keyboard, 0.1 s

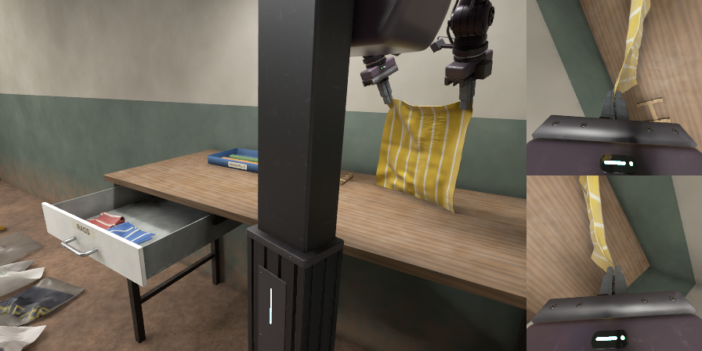R 527 46 820, 31 90 31, 82 -42 40, 2. L 414 46 1052, 44 90 6, -81 42 -40, 2. Base. Camera 1202, 0 28 96, 100 0 0

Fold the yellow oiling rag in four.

R> a7 f3 s3 x2 L> a7 f3 s3 x2
